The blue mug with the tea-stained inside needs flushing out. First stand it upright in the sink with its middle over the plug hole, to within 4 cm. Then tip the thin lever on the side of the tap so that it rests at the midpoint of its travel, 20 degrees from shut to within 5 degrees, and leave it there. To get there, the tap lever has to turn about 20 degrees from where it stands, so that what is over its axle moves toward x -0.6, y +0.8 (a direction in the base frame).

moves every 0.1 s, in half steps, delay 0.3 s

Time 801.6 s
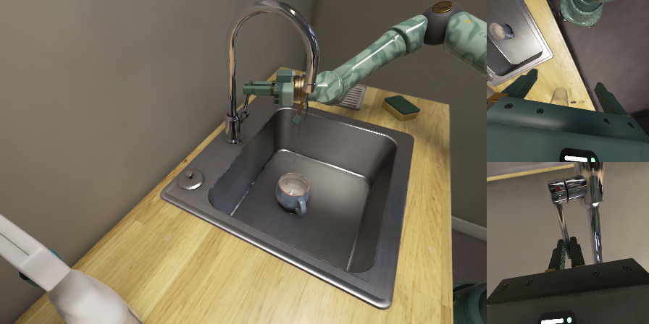C544 R502592413402507520480502402012e618554418 L579536273500600499537499407110e632504229

R522504487
hold
hold
R524506487503498502500
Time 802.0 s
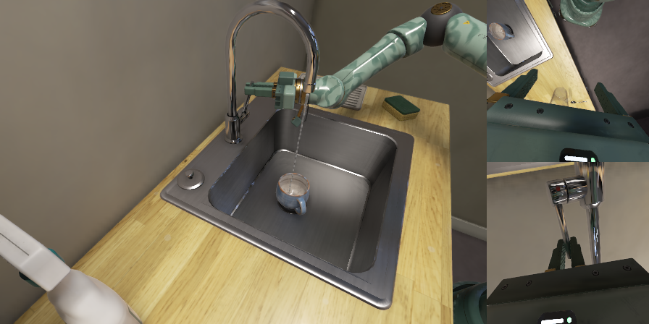C544 R502592413402505520480503402012e618554418 L579536273500600499537499407110e632504229

R527506483505498508500
R528508484506498509500
R527508483506498506500
hold
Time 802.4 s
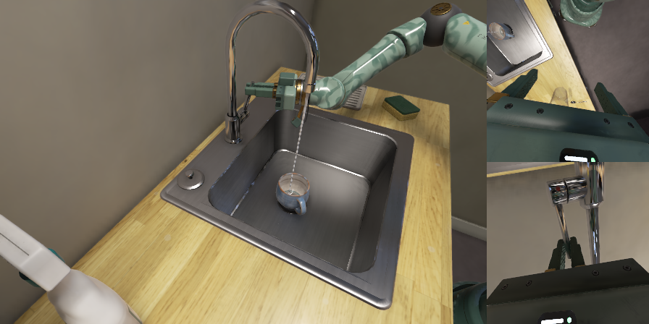C544 R503592412402501520480504402012e618555418 L579536273500600499537499407110e632504229

R522508487501498498500
hold
hold
R522506487499498497540
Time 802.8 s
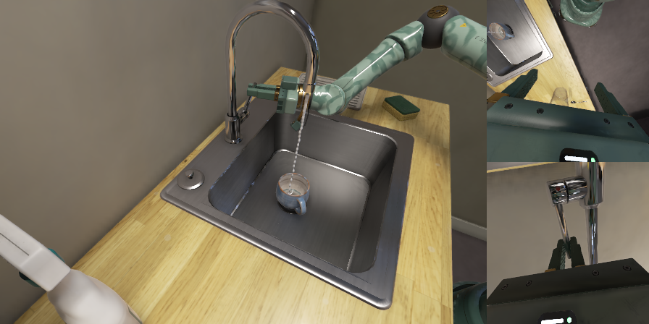C544 R504592412402496520480506402012e618555418 L579536273500600499537499407110e632504229

R520506486499498497540
R516500493501500498538
R502500501
hold
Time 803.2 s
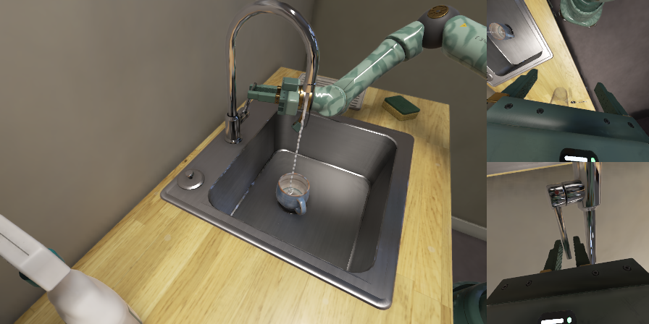C544 R506593410402497519481506402052e618555419 L580536273500600499537500407110e632504229

L500500500
R505498499
R519498495 L503498499
R536500494
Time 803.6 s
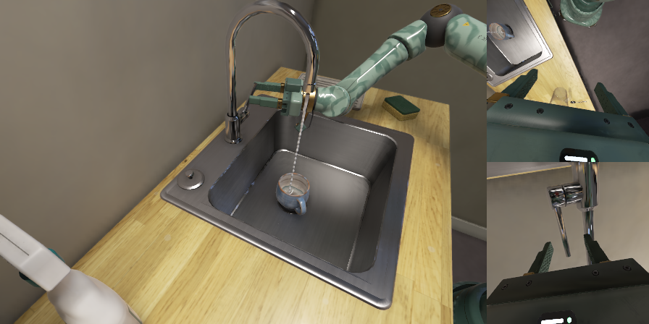C544 R506593410402498519480506402060e619555419 L580536273500600499537500407110e632504229

R557502490
R573500491
R580500492
R579500494
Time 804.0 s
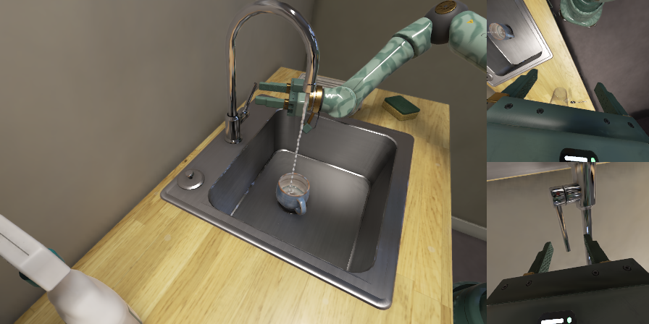C544 R514593409402498519480506402060e623552419 L580536273500600499537500407110e632504229

R561500495
R540500499
R521500501
R507500500
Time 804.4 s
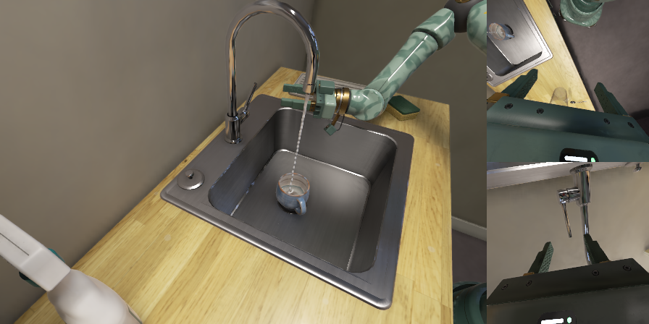C544 R530593407402498519481507402060e632546420 L580535273500600499537500407110e632504229

hold
hold
hold
hold
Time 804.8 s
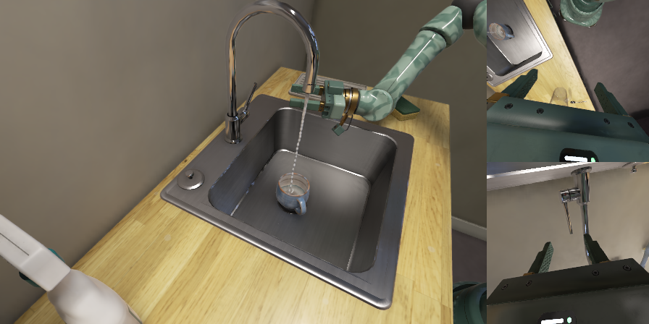C544 R532594407402498519481506402060e634545420 L580535273500600499537500407110e632504229

hold
hold
hold
hold
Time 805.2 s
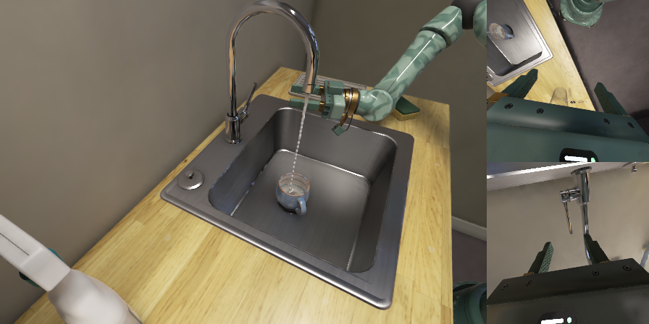C544 R532594407402498519481506402060e634545420 L580535273500600499537500407110e632504229

hold
hold
hold
hold
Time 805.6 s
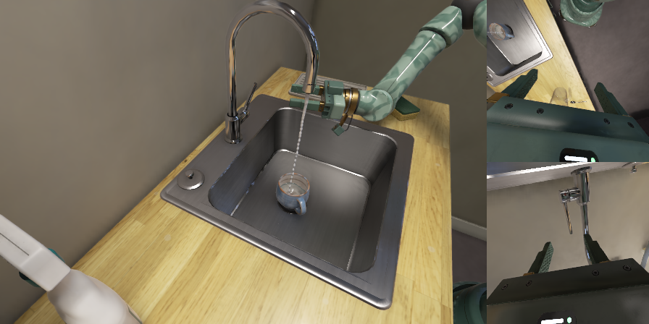C544 R532594407402498519481506402060e634545420 L580535273500600499537500407110e632504229

hold
hold
hold
hold
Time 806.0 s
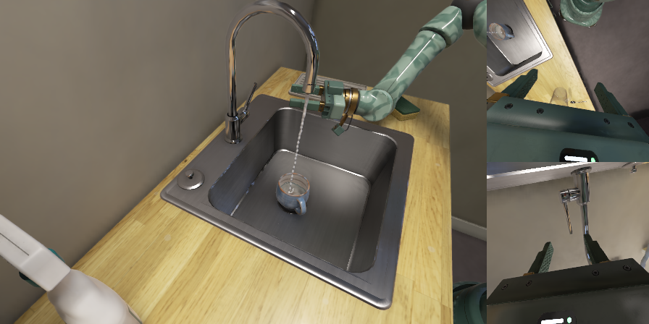C544 R532594407402498519481506402060e634545420 L580535273500600499537500407110e632504229

hold
hold
hold
hold
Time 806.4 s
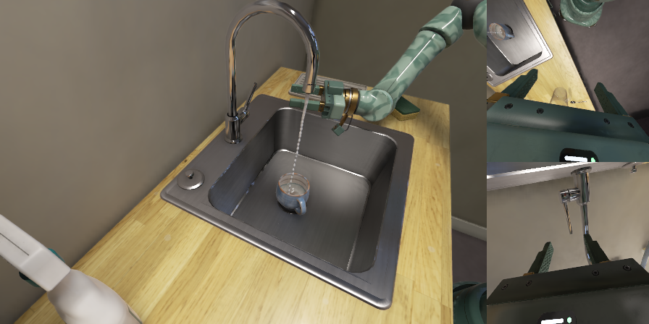C544 R532594407402498519481506402060e634545420 L580535273500600499537500407110e632504229

done
